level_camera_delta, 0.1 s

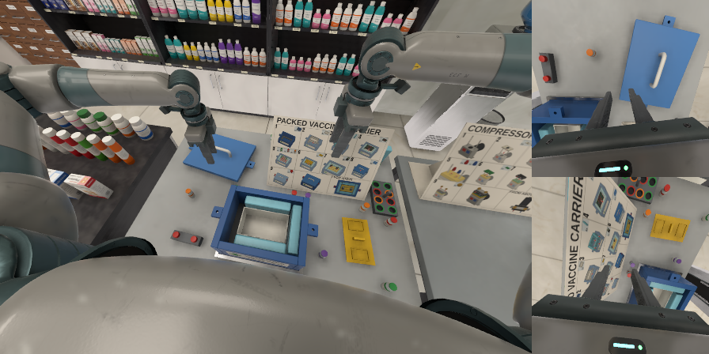R 218 421 378, -1 100 0, -10 0 -99, 52. L -201 516 417, 0 100 0, 2 0 100, 40. Base. Camera 694, 0 85 53, 100 0 0

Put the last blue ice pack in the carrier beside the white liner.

R578477543500502500500 L500500500500500500500 B500500500
